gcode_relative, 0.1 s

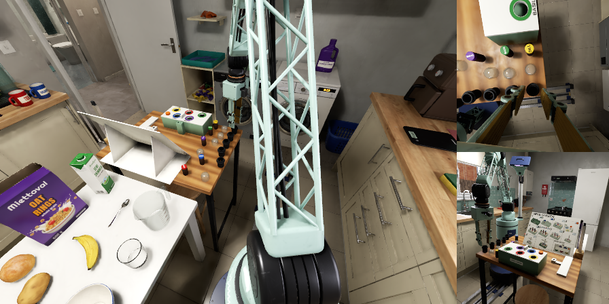R 628 -475 84, 0 0 -100, 18 -98 0, 46. Base. Camera 39 152 659, 52 -51 -69, -70 -71 0

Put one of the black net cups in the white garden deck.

G91 G1 X0.0 Y-0.1 Z-3.5
